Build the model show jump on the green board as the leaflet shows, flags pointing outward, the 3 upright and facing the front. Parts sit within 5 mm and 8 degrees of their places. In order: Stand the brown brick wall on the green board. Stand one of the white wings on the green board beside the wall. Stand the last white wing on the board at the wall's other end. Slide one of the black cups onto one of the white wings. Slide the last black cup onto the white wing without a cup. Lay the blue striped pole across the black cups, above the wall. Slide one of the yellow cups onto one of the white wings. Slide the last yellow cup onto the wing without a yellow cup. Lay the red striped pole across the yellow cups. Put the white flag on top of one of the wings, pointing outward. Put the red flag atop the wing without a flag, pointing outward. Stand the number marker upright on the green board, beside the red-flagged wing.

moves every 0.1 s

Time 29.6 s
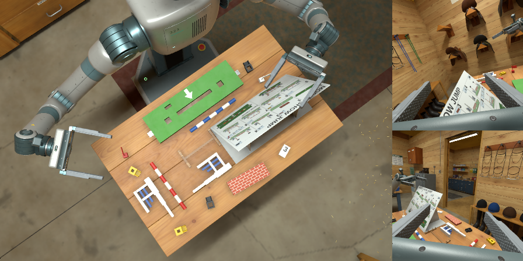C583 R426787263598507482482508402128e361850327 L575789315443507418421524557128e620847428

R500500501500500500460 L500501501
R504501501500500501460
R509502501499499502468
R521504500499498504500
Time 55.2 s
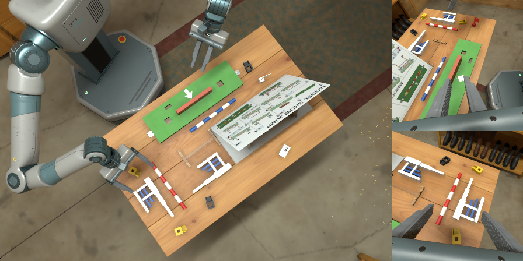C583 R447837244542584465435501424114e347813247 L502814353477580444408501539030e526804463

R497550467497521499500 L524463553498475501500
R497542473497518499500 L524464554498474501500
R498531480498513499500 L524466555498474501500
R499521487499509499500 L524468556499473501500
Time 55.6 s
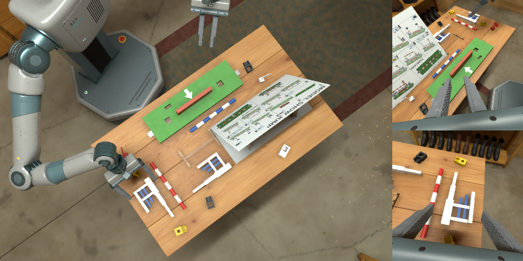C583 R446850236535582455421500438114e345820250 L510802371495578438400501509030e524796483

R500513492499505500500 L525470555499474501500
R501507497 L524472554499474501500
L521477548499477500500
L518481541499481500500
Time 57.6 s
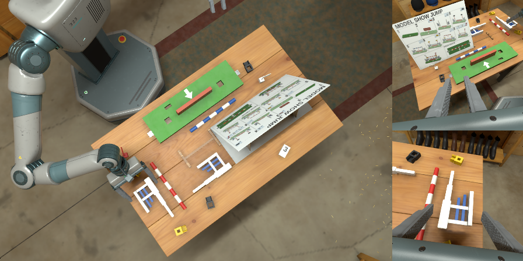C583 R447855233534582453419500441114e346822251 L520789396520577439405500469030e513785509

R508526491
R508528490
R508528490
R508523492
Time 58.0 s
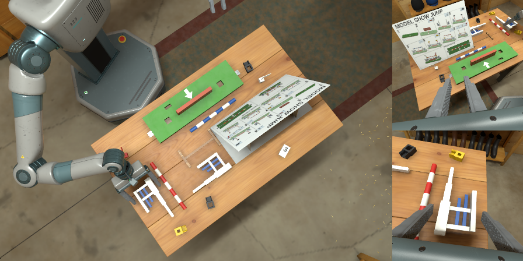C583 R449863230534582454419500441114e346826253 L520789396520577439405500469030e513785509

R506517494
R504510497
hold
hold
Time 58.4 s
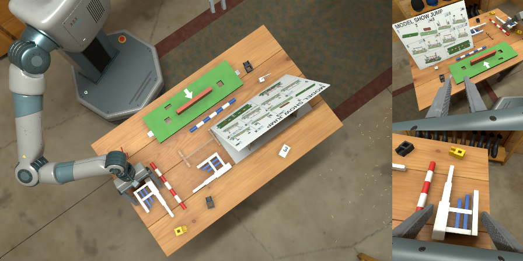C583 R450867228534582453419500441114e346827254 L520789396520577439405500469030e513785509

hold
R502501501500500499460 L502502501500500500503
R502501501500500500460
R501501500500500500460
R501501500500500500460
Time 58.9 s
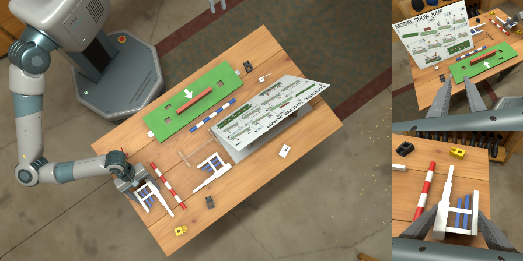C583 R450867229534582453419500441089e346828254 L520789396520577439405500469030e513785509

R501500500500500500490
R501495501500500500490
R502487503500499499490
R504474510502495498500
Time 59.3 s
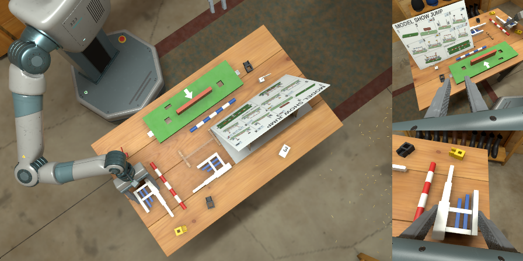C583 R450866229534582454419500441089e346827253 L520789396520577439405500469033e513785509

R506463519504491495500
R509456534507483491500
R512454548509477487500
R515456559510471484500
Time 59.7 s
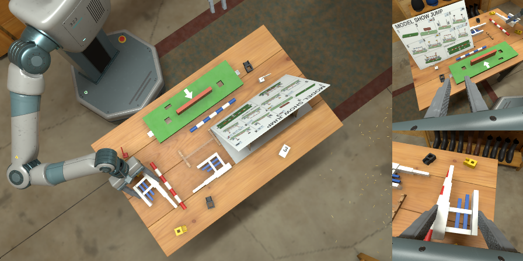C583 R452852238548581465430511429089e341821251 L520789396520577439405500469033e513785509

R516459565510469481500e455469500
R516461567509468479500e454468502
R515462568509469478500e457470503 L501501499500500501500
R514463568509469477500 L499501495500502502500
